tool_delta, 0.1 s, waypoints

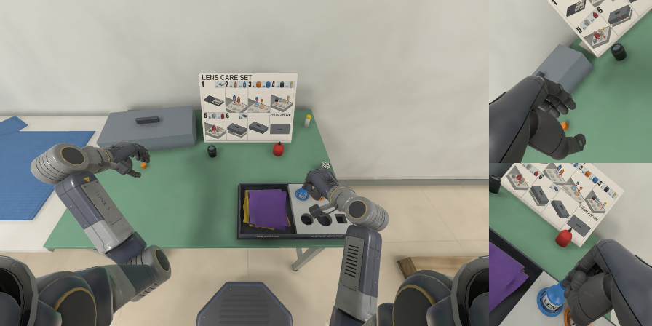R 216 571 347, -15 94 32, -18 -34 92, 0, tips 22 44 81, 17 48 125, 6 43 75, -10 40 66, -22 38 60. L -338 496 378, 2 99 14, -17 14 -98, 40, tips 15 -19 124, 21 -74 125, 4 -74 125, -12 -75 122, -28 -77 109. Base. Head 0 52. Camera 1499, 0 78 62, 100 0 0

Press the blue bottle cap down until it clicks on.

R499494514502501501500t500500500i500499500m500500501r500500501l500500501 L500499500500500500499t500500500i500500500m500500500r500499500l500499500 B500500500 E500499
